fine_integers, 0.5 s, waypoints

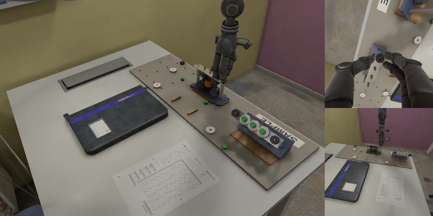R 632 -810 153, -3 0 -100, -92 39 3, 23, tips 0 -24 177, 15 22 178, -15 22 178. Base. Camera -230 -836 705, 72 25 -65, 27 -96 -7
63231,-80969,15313,17292,-25957,-324,2308,0,-2358,17662,1517,2202,17776,-1517,2198,17819,0,0,0

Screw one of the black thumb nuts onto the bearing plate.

63239,-80687,15357,27408,-14749,-186,2279,0,-2337,17659,1517,2222,17753,-1517,2184,17824,-2,2,2
